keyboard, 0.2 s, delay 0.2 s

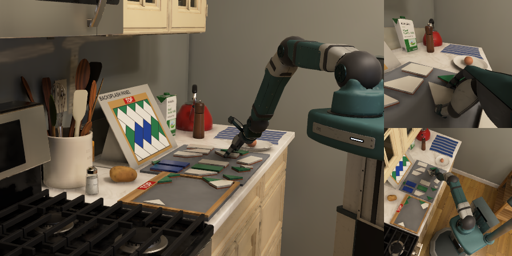R 164 517 2043, -56 80 21, 35 0 94, 31, tips 16 14 124, 16 77 126, 6 44 70. Base. Camera 540, 1 20 98, 100 -3 0

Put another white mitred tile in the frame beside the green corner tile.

> r11 x15 middle 0 0 -1
